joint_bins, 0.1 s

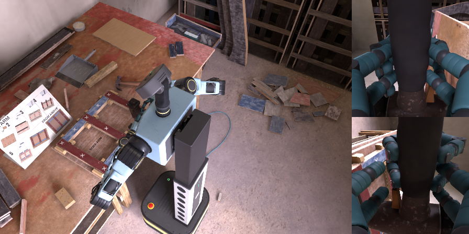R joints -41 49 11 135 122 -64 -87, 258 -115 1024, 0 98 -19, 0 19 98, 58, tips 18 -37 131, 19 37 131, -19 38 131, -19 -37 131. L joints 18 43 -71 130 113 -13 -83, 241 -108 1032, 2 -100 1, 0 -1 -100, 33, tips 19 25 130, 19 -24 130, -19 -22 130, -19 24 130. Torso joints 759. Base. Camera -424 648 2382, 31 -50 -81, -85 -52 -1

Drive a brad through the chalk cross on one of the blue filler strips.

128 128 128 128 128 128 128 133 128 128 128 128 128 128 128 128 128 128 128 128 128 128 128 128 128 128 128 42 128 128 128 128 128 128 128 128 128 128 128 128 128 128 128 128
